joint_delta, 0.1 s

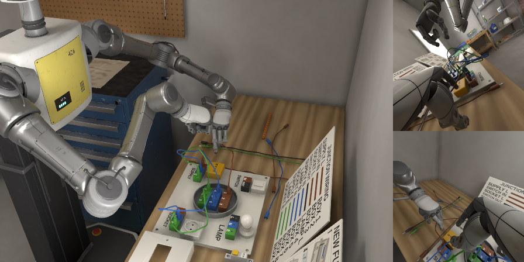R joints 53 18 -64 119 28 -82 80, 508 161 210, -13 33 -93, 93 38 0, 14, tips 15 29 134, 16 72 136, 7 47 80, -11 43 71. L joints 16 60 -27 103 110 -54 -66, 529 287 55, 7 -33 -94, -20 92 -34, 46, tips 12 -8 133, 16 -94 135, 7 -47 80, -11 -43 71. Torso joints 800. Base. Camera 912 -895 966, -30 77 -56, 94 35 -3

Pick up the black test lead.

Rt501500500i500500500m500500500r500500499 L502505501510499502510501t500500500i500500500m500500500r500500500
